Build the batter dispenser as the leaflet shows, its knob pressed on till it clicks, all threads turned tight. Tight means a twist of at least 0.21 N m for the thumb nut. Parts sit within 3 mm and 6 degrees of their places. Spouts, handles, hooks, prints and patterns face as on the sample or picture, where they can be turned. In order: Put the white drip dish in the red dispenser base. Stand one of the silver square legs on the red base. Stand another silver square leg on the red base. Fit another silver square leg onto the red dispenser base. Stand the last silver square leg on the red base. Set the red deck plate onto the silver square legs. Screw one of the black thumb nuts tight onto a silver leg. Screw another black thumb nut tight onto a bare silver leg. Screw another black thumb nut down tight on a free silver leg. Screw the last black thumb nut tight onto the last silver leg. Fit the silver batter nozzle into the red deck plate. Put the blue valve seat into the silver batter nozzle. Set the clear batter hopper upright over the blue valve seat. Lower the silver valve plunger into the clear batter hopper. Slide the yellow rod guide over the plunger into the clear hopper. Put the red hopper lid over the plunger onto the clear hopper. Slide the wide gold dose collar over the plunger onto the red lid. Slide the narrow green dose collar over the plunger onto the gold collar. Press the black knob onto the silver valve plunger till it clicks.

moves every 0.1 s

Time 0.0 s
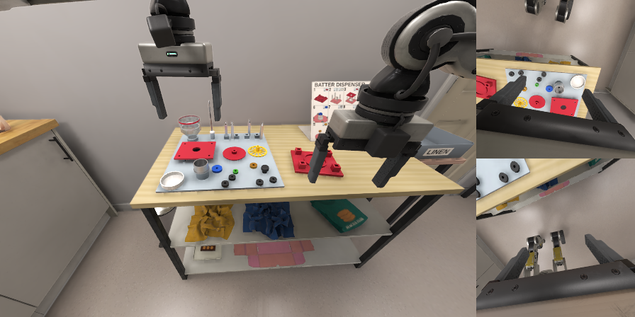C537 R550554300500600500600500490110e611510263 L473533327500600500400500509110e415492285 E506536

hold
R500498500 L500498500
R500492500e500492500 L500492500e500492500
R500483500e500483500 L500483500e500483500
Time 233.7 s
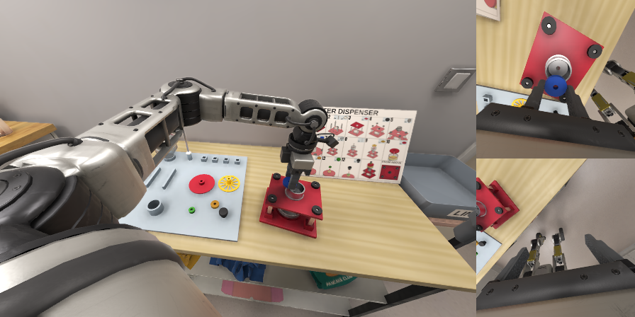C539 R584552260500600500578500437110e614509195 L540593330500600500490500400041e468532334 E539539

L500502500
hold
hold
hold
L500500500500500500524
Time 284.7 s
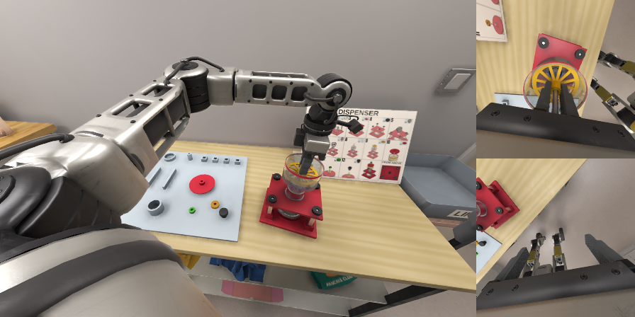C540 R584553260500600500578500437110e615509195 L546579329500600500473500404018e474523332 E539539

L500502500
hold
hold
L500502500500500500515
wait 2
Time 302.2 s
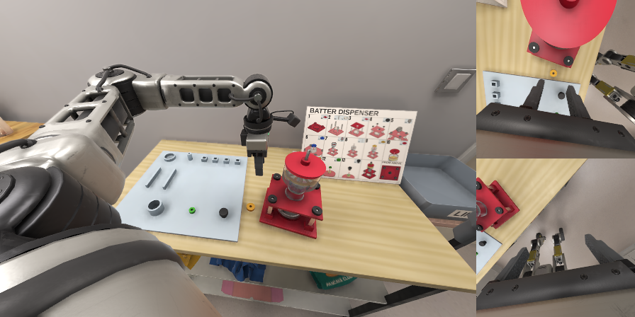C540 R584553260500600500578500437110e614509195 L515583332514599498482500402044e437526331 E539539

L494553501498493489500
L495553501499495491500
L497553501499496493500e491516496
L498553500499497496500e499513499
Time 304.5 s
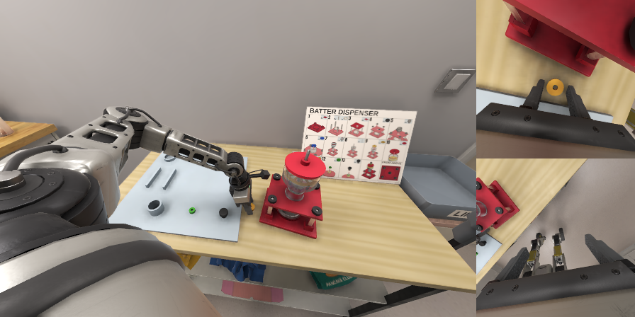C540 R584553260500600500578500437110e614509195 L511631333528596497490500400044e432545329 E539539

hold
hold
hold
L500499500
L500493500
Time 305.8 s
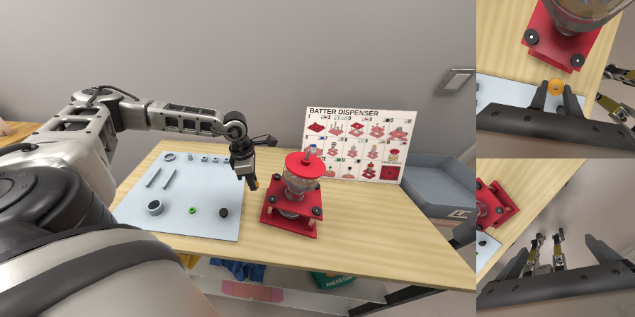C540 R584553260500600500578500437110e614509195 L512597333528596497490500400030e426533328 E539539

L507451499e505488502
L510451499e508484503
L513452499
L518454498
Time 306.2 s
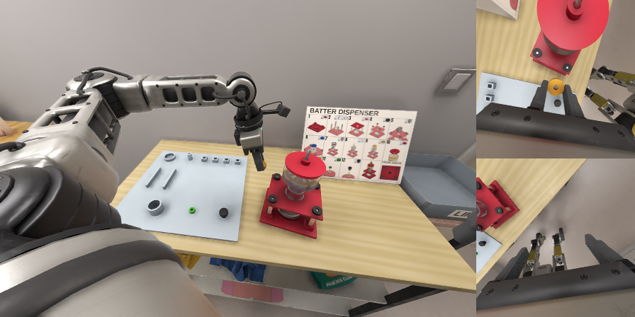C540 R584553260500600500578500437110e615509195 L516577332528596497490500400030e430526329 E539539

L523457498
L530463497
L537470496
L540479496
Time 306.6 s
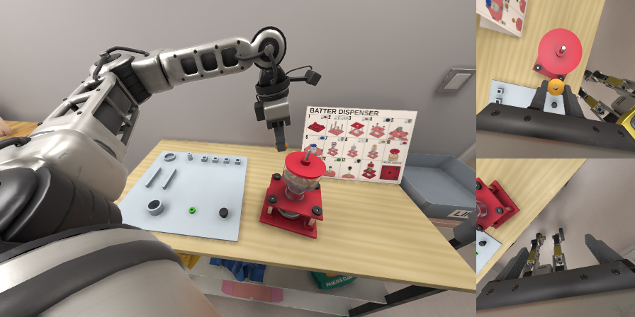C540 R584553260500600500578500437110e614508195 L529558331527596497490499401030e444519332 E539539

L536488497
L523497498
L511503499501500499500
L504505500
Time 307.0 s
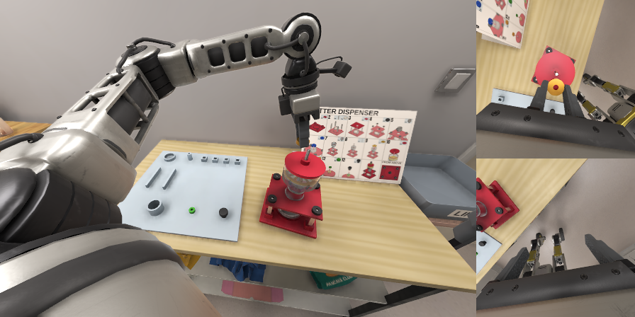C540 R584553260500600500578500437110e614509195 L540555330527596497490500400030e454517333 E539539

L501504500
hold
hold
hold
L500501500
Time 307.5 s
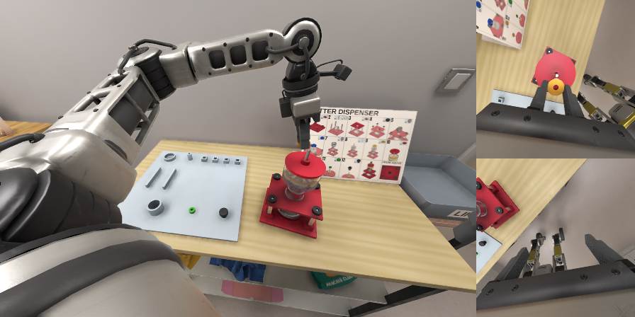C540 R584553260500600500578500437110e614509195 L541556330528596497490500400030e455517333 E539539

hold
hold
hold
L506500499
L513502499
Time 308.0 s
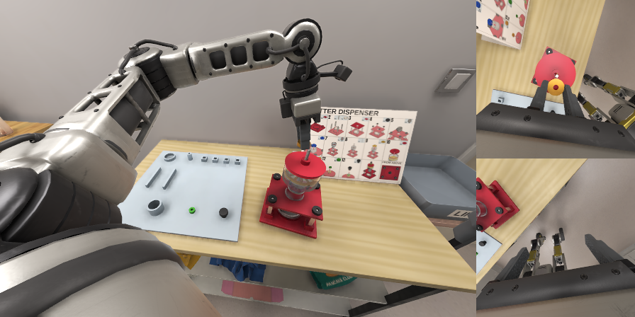C540 R584553260500600500578500437110e615509195 L542557330528596497490500400030e456518333 E539539

L513505499
L508506500
L504506500
L501506500
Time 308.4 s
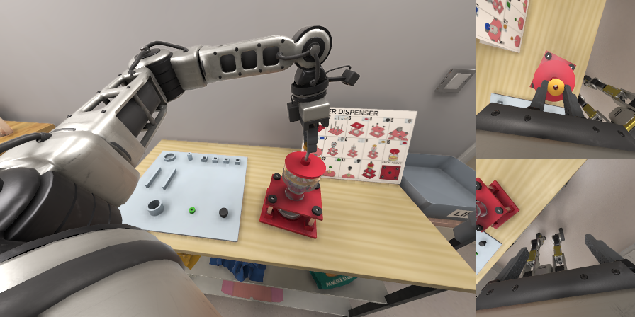C540 R584553260500600500578500437110e614509195 L546559329528596497490500400030e459518333 E539539

L500508500
L500511500
L500515500
L500516500e498504501
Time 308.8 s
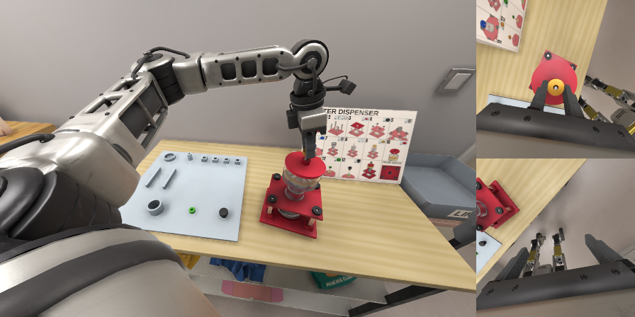C540 R584553260500600500578500437110e614509195 L546564329528596497490500400030e459520334 E539539

L499513499e499501500
L499508499
L500503500
hold
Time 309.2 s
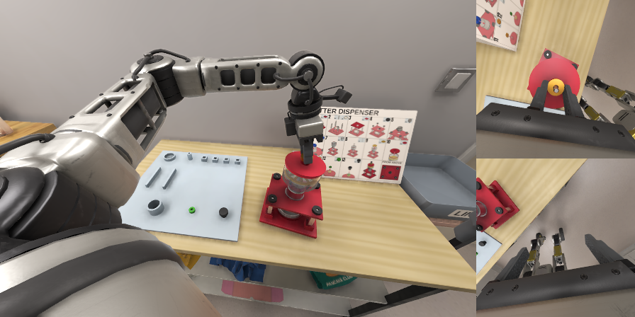C540 R584552260500600500578500437110e614508195 L546568329528596497490500400030e458521334 E539539

hold
L500501500500500500514
hold
hold
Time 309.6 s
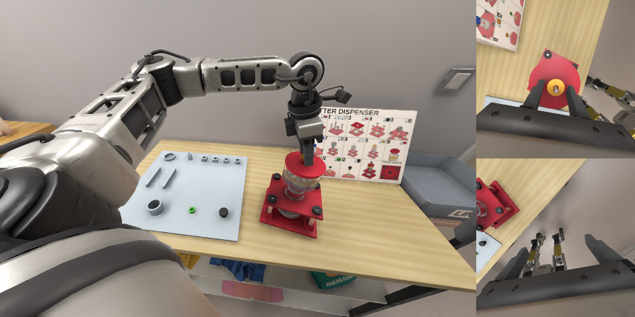C540 R584552260500600500578500437110e614508195 L546568329528596497490500400044e458521334 E539539

hold
L500498500
L500492500
L498486500500500500491
L490486500500500501500
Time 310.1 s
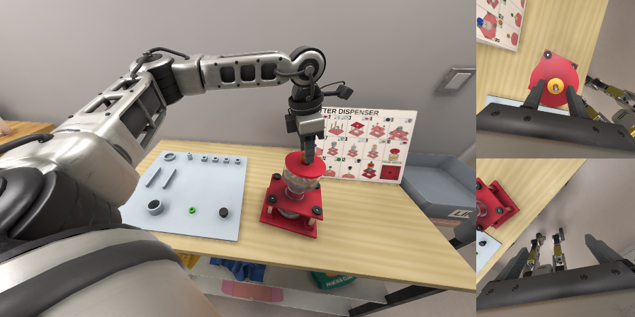C540 R584552260500600500578500437110e614508195 L545565329528596497490500400036e458520333 E539539

L479490500500500502500
L466502499500500503500
L457514499500500504500
L454522499500500504500
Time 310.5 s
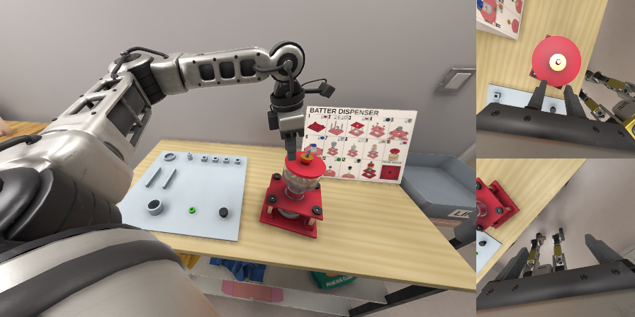C540 R584552260500600500578500437110e614508195 L532565329524597498490500400035e447521333 E539539

L455526499501500505500
L456528500501500505500
L457528500500500504500
L458529499500500504500
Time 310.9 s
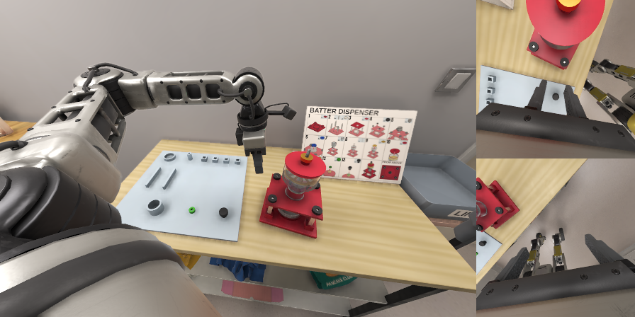C540 R584552260500600500578500437110e614508195 L512577329518598499490500400035e430526329 E539539

L458530499500500504500
L458530499500500504500
L458530499500500504500
L459530500500500504500
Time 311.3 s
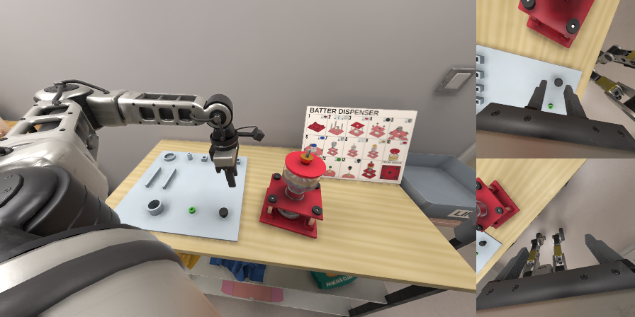C540 R584552260500600500578500437110e614508195 L493591328512599499490500400035e415532321 E539539

L459531500500500504500
L460531499501500504500
L460531499501500504500
L460532500500500504500
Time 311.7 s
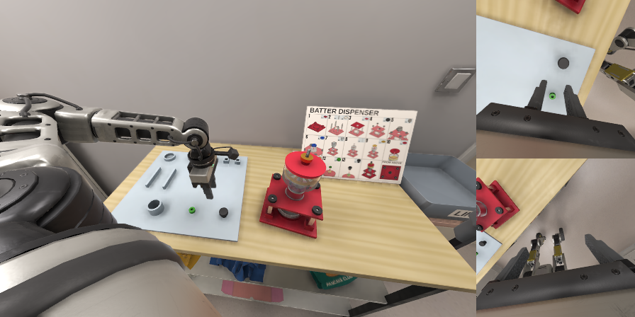C540 R584552260500600500578500437110e614508195 L475605328506600500490500400035e403534311 E539539

L461533500500500504500
L465533499501500503500
L470530499501500503500
L480522500
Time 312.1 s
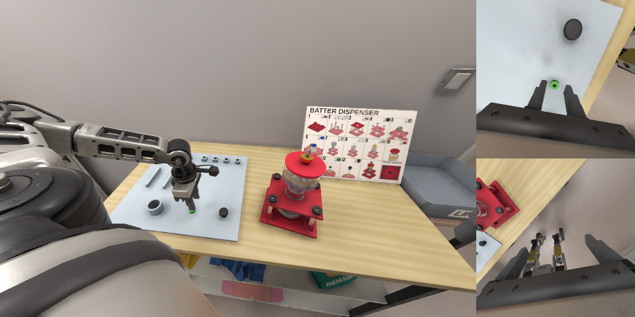C540 R584552260500600500578500437110e614508195 L459619328501600500490500401035e398533305 E539539

L491513500500500501500
L497506500
L499503501
hold
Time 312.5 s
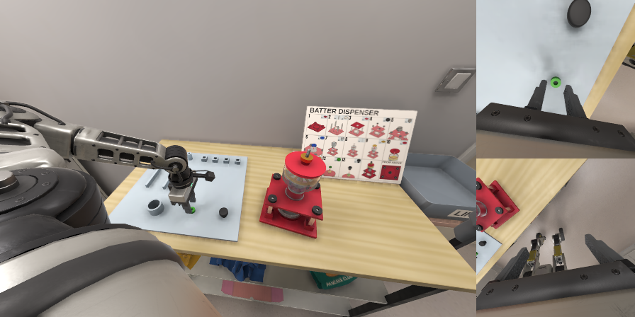C540 R584552260500600500578500437110e614508195 L457623328500600500490500401035e398533304 E539539

hold
hold
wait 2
L500504499
L500509499
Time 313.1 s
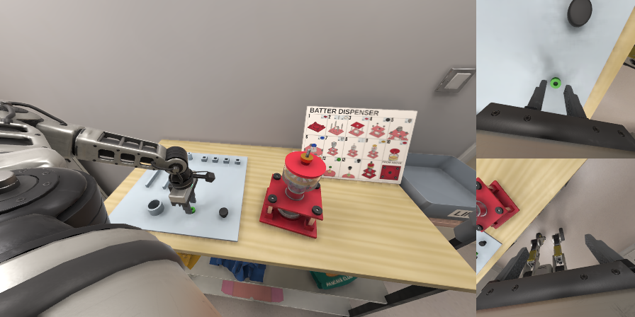C540 R584552260500600500578500437110e614508195 L457624328500600500490500401035e398534305 E539539

L500512500
L499513500
L500510500
hold
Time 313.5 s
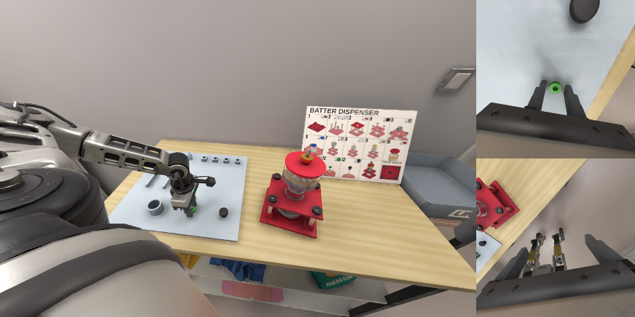C540 R584552260500600500578500437110e614508195 L457629328500600500490500401035e400534307 E539539

L500501500
L500500500500500500476
hold
hold
